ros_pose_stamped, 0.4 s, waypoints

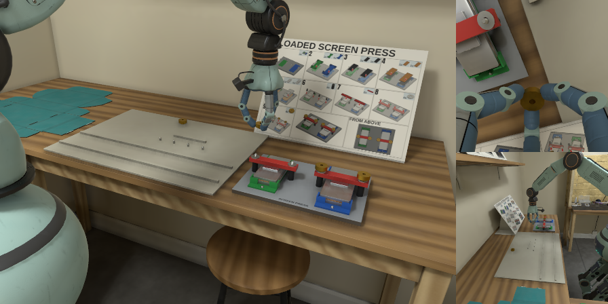R 538 -213 99, 1 0 -100, 76 65 1, 21, tips 0 -18 146, 17 9 146, -16 9 146. Base. Camera -289 -496 424, 83 37 -42, 42 -91 3
pose: {position: {x: 0.5379, y: -0.2131, z: 0.0995}, orientation: {x: 0.419, y: 0.908, z: 0.001, w: 0.006}}
gripper: {position: 0.0208}
thumb: {thumb_x: 0.0000, thumb_y: -0.0183, thumb_z: 0.1461}
index: {index_x: 0.0165, index_y: 0.0093, index_z: 0.1460}
middle: {middle_x: -0.0157, middle_y: 0.0088, middle_z: 0.1462}
base: {forward: 0.0000, left: 0.0000, turn_left: 0.000}

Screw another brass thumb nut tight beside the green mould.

pose: {position: {x: 0.4968, y: -0.2644, z: 0.1005}, orientation: {x: 0.138, y: 0.990, z: 0.000, w: 0.006}}
gripper: {position: 0.0059}
thumb: {thumb_x: 0.0000, thumb_y: -0.0084, thumb_z: 0.1418}
index: {index_x: 0.0036, index_y: 0.0021, index_z: 0.1391}
middle: {middle_x: -0.0028, middle_y: 0.0017, middle_z: 0.1392}
